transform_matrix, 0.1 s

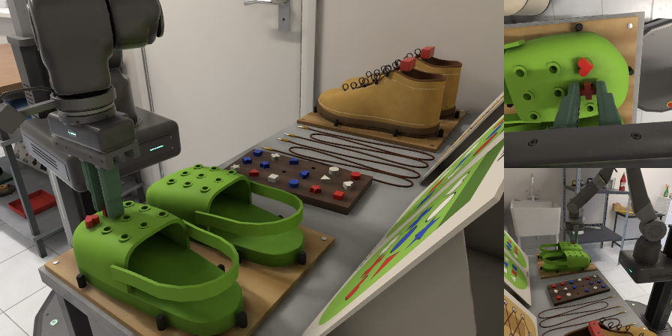R 457 -185 89, 0 0 -100, -99 -15 0, 18. Camera 926 -365 365, -65 61 -45, 70 72 -4
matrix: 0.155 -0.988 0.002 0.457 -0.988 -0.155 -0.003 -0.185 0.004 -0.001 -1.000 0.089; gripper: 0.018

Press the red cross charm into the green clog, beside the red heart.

matrix: 0.154 -0.988 -0.001 0.457 -0.988 -0.154 -0.002 -0.184 0.002 0.001 -1.000 0.082; gripper: 0.000
